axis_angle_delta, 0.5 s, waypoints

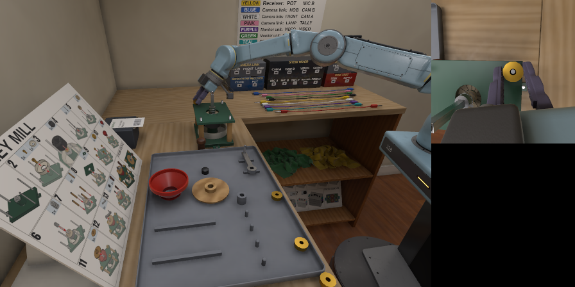R 854 -167 120, 56 26 -78, 42 -91 0, 27. Camera 710 713 451, 8 -86 -50, -100 -9 0

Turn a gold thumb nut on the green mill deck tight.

position: 0.6 0.2 0.0; rotation: 0.00 0.01 -1.00 30.5; gripper: 3.7
